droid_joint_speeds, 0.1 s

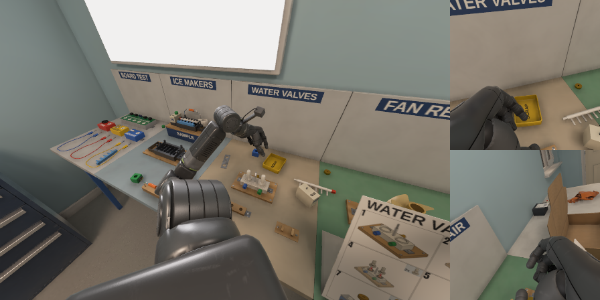R joints 79 12 -59 95 23 -84 121, 606 57 334, 49 66 -57, 80 -60 0, 19, tips 17 23 106, 17 71 108, 6 43 74, -10 40 66, -21 39 59. L joints -20 46 60 126 63 -89 52, 322 501 195, 37 -40 -84, -68 -73 4, 23, tips 15 -20 124, 15 -74 126, 7 -43 74, -10 -40 66, -22 -39 59. Torso joints 296. Base. Head 72 38. Camera 36 85 579, 22 75 -62, 95 -30 -4

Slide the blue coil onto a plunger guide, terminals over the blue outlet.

[0.00, 0.00, 0.00, 0.00, 0.00, 0.00, 0.00, 0.80, 0.000, 0.000, 0.000, 0.000, 0.000, 0.000, 0.000, 0.000, 0.000, 0.000, 0.000, 0.000, 0.000, 0.000, 0.000, 0.18, 0.54, -0.28, -0.03, -0.76, -0.38, 1.16, 0.76, 0.000, 0.000, 0.000, 0.000, 0.000, 0.000, 0.000, 0.000, 0.000, 0.000, 0.000, 0.000, 0.000, 0.000, 0.000, 0.000, 0.000, 0.000, 0.00, 0.00, 0.00]
